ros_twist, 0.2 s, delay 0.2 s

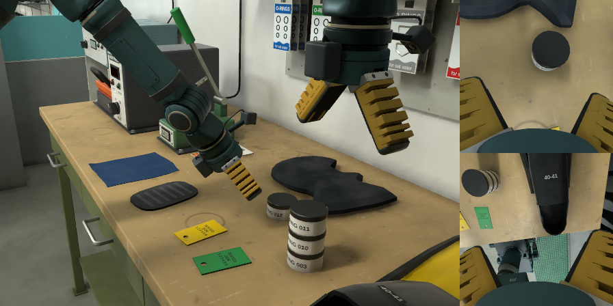R 584 -312 284, 0 0 -100, 0 -100 0, 87. L 661 18 74, 56 -15 -82, -25 -97 0, 87. Camera 233 -646 439, 47 80 -36, 86 -51 0

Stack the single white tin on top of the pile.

right_twist: {linear: {x: 0.000, y: 0.000, z: 0.000}, angular: {x: 0.00, y: 0.00, z: 0.00}}
right_gripper: {position: 0.087}
left_twist: {linear: {x: 0.092, y: -0.043, z: -0.093}, angular: {x: 0.00, y: 0.00, z: -0.04}}
left_gripper: {position: 0.087}
